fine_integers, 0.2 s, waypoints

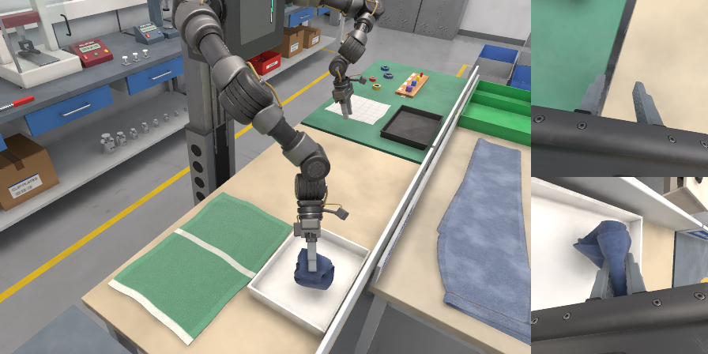R 644 -496 944, 43 -59 -68, 20 -68 71, 16. L 407 288 975, 34 3 -94, 9 -100 0, 40. Base. Camera 848 -1076 1692, -42 67 -61, 84 55 3
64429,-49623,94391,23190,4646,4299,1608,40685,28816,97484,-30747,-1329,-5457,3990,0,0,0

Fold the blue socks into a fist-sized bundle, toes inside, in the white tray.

64338,-49576,92824,22789,4608,4262,952,40648,28796,97462,-30783,-1210,-5436,3990,-3,0,-6
